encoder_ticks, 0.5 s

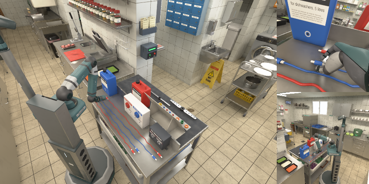R joints 7 64 137 -68 43, 453 -16 14, 34 37 -87, 76 -65 2, 15, tips 17 26 124, 15 69 125, 6 43 74. Torso joints 812. Base. Camera -549 -802 1138, 72 26 -64, 34 -94 1
2131,2780,3602,1271,2536,15,17,26,124,15,69,125,6,43,74,812,0,0,2048

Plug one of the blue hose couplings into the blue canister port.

2133,2786,3596,1269,2534,4,15,32,125,15,60,126,6,43,73,812,0,0,2048
